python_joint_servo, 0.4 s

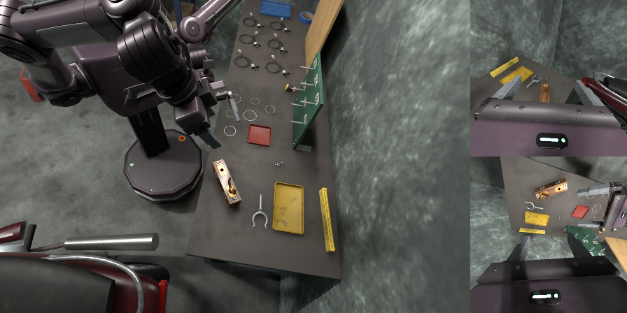R joints 151 -1 -130 52 -62 77 94, 551 19 434, 18 38 -91, -90 44 0, 76. L joints -18 134 61 145 -59 -19 -4, 464 100 293, 90 -22 -38, -23 -97 0, 110. Torso joints 581. Camera 797 -150 836, -34 36 -87, 60 80 9
right.servo_j([2.638, -0.019, -2.276, 0.899, -1.083, 1.341, 1.632])
right.gripper.move(0.076)
left.servo_j([-0.311, 2.342, 1.062, 2.525, -1.021, -0.333, -0.077])
left.gripper.move(0.110)
torso.move(0.581)

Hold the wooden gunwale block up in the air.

right.servo_j([2.641, -0.033, -2.293, 0.877, -1.086, 1.365, 1.623])
left.servo_j([-0.304, 2.337, 1.070, 2.518, -1.025, -0.317, -0.084])
torso.move(0.539)
